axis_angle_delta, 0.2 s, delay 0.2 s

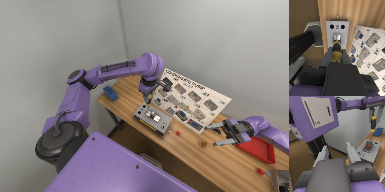R 349 -175 260, -60 80 -5, 80 60 0, 56. L 405 154 261, 1 0 -100, 96 -29 1, 28. Base. Camera 117 33 689, 54 27 -80, 45 -89 0

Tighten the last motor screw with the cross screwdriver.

right position: -0.1 0.0 0.0; rotation: -0.58 -0.79 -0.18 0.1
left position: 0.0 -0.1 0.3; rotation: -0.01 0.01 1.00 39.5; gripper: 0.0
base: 0.0 0.0 0.0
